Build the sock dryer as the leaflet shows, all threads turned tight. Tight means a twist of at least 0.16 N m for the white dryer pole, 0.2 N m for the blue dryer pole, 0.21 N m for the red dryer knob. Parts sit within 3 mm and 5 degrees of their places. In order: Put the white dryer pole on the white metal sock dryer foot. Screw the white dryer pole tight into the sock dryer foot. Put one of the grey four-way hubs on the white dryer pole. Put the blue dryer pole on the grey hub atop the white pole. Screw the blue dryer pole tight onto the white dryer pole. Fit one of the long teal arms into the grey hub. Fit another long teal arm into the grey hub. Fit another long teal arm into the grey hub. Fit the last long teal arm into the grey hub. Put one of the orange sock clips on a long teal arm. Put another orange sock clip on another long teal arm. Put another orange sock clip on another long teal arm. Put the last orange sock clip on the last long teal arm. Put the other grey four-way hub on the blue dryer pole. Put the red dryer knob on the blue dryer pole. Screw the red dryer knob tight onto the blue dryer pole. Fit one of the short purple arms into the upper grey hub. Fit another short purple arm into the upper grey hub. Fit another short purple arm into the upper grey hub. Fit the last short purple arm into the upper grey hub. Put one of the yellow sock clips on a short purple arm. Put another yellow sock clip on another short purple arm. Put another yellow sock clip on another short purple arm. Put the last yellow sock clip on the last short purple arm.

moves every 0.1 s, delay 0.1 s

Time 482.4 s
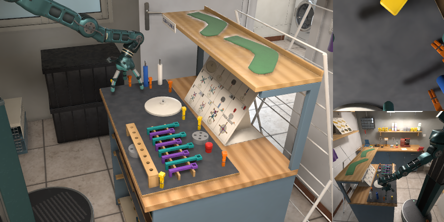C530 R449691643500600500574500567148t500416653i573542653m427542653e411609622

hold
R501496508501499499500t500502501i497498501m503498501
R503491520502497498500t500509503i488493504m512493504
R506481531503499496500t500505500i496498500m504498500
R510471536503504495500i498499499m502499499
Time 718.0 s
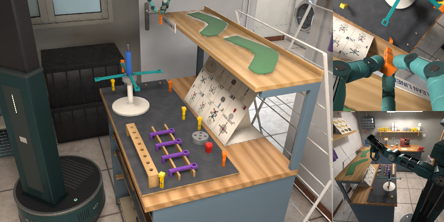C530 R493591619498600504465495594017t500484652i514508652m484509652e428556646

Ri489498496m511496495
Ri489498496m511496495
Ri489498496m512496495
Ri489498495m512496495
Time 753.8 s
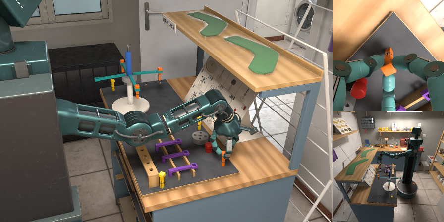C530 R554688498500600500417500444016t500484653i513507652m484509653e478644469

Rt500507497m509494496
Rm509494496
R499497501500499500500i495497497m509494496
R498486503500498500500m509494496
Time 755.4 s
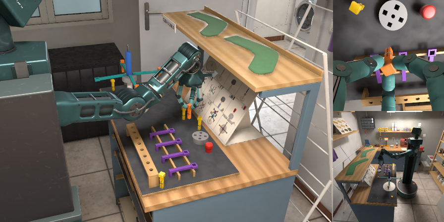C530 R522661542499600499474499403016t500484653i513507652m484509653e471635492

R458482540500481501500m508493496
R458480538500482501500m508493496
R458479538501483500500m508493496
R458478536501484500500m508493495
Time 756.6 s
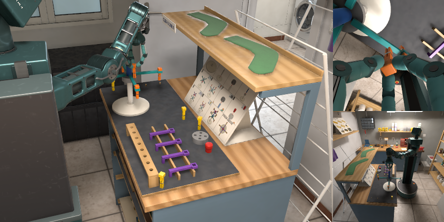C530 R464638585500600500546500411016t500484652i512507652m484509653e446617520

R443496518499484500500m508492495
R443498516500484501500m508492495
R444500515500484501500m508492495
R450504512500486501500m508492496
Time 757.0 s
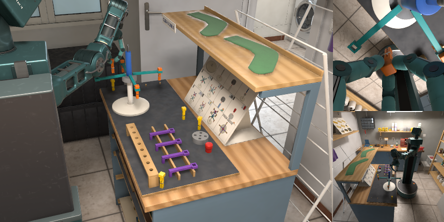C530 R437636593500600499568499427016t500484652i513507652m484509652e430614527

R457507510500488501500m508492496
R471514506500492501500i495498498m508492496
R484517503500496501500t499507497m508492495
R495512501t499507497m508492495
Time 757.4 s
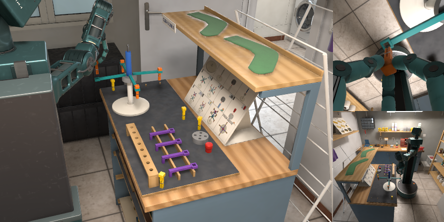C530 R423641595499600499577500436016t500484652i513507652m484509653e423617529

Rt499507497m508492495
Rt499507497i496498498m508492496
Rt499507497m508492496
R500500500t499507497m508492495
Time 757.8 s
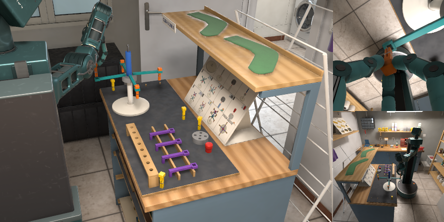C530 R423642595499600499577500436016t500484652i513507652m484509653e423618529

R500503500500499499500t499507497m508492495
R500505500501499498500t499507497m508492495
R500505499t499507497i496498498m508492495
R500504499500500499500t499507497i496498498m508492495
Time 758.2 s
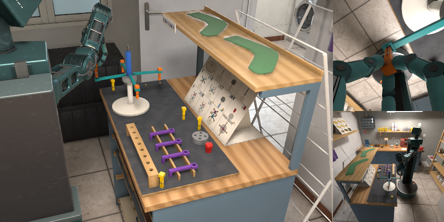C530 R423644596501600500577500437016t500484652i513507652m484509652e422620529

R500504500t499507497i496498498m508492495
R500504500t499507497i496498498m508492496
R500505500t499507497i496498498m508492496
R500504500t499507497i496498498m508492495
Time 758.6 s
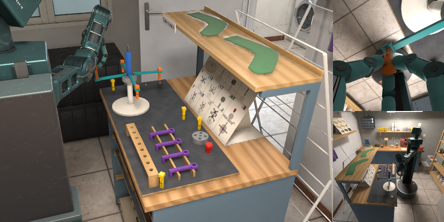C530 R423646595501600500577499437016t500484652i513507652m484509653e422621529

Rt499507497i496498498m508492495
Rt499507497i496498498m508492495
Rt499507497i496498498m508492495
Rt499507497i496498498m508492495
R500501500t499507497i496498498m508492495
R500506500t499507497i496498498m508492495
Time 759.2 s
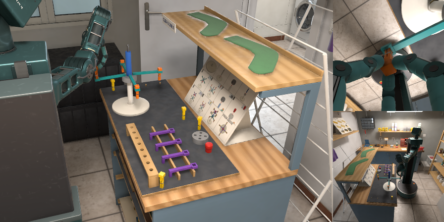C530 R423646595501600500577499437016t500484652i513507652m484509652e422622529

R500512500t499507497i496499498m508491495
R500516500t499507497m508491496
R500516500t499507497m508491496
R500514500t499507497m508491495
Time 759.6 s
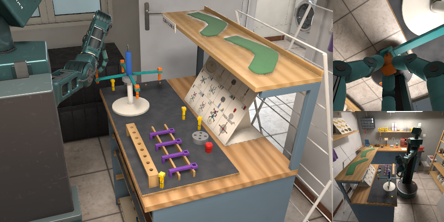C530 R423652595501600500577499437016t500484652i513507652m484509653e422625529

R500511500t499507497m508491495
R500509499t499507497m508491495
R500506499t499507497m508491495
R501504500t499507497m508491495
